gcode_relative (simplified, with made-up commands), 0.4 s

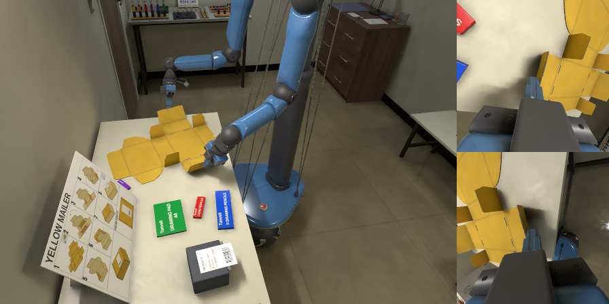R 483 -243 65, 27 42 -87, -6 -89 -45, 0. L 483 233 65, 27 -42 -87, 5 -89 45, 0. Base. Camera 841 1096 929, -36 -67 -65, -89 46 2

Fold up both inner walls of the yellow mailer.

T1 G91 G1 X1.8 Y14.7 Z-32.2 A10.7 B7.7 C10.1 S0.0
T2 G91 G1 X0.7 Y-15.2 Z-32.7 A-10.5 B8.3 C-10.2 S0.0
M100 (base) 0.4 0.1 0.0
